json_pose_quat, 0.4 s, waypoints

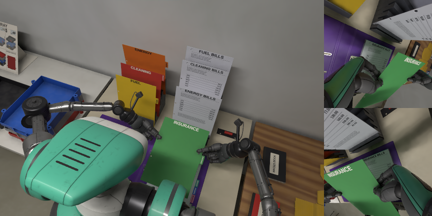R 402 -240 192, -31 91 -27, 42 -12 -90, 0, tips 14 42 123, 20 53 125, 5 52 125, -9 40 62, -20 38 56. L 404 -54 191, -36 -93 -8, -41 8 91, 0, tips 15 -41 124, 21 -54 126, 7 -53 124, -9 -40 62, -20 -37 56. Base. Camera -153 -252 1137, 59 20 -78, 35 -94 2
{"right": {"position": [0.402, -0.240, 0.192], "rotation": [0.605, -0.749, -0.270, -0.014], "gripper": 0.000, "thumb": [0.014, 0.042, 0.123], "index": [0.020, 0.053, 0.125], "middle": [0.005, 0.052, 0.125], "ring": [-0.009, 0.040, 0.062], "little": [-0.020, 0.038, 0.056]}, "left": {"position": [0.404, -0.054, 0.191], "rotation": [0.679, 0.677, -0.283, 0.021], "gripper": 0.000, "thumb": [0.015, -0.041, 0.124], "index": [0.021, -0.054, 0.126], "middle": [0.007, -0.053, 0.124], "ring": [-0.009, -0.040, 0.062], "little": [-0.020, -0.037, 0.056]}, "base": [0.000, 0.000, 0.000]}

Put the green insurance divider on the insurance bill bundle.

{"right": {"position": [0.402, -0.241, 0.186], "rotation": [0.605, -0.750, -0.268, -0.014], "thumb": [0.019, 0.070, 0.109], "index": [0.020, 0.038, 0.119], "middle": [0.004, 0.038, 0.117], "ring": [-0.010, 0.040, 0.062], "little": [-0.019, 0.037, 0.056]}, "left": {"position": [0.406, -0.036, 0.186], "rotation": [0.678, 0.678, -0.282, 0.019], "gripper": 0.002, "thumb": [0.015, -0.039, 0.123], "index": [0.021, -0.056, 0.125], "middle": [0.007, -0.056, 0.123], "ring": [-0.010, -0.040, 0.062], "little": [-0.020, -0.037, 0.057]}}
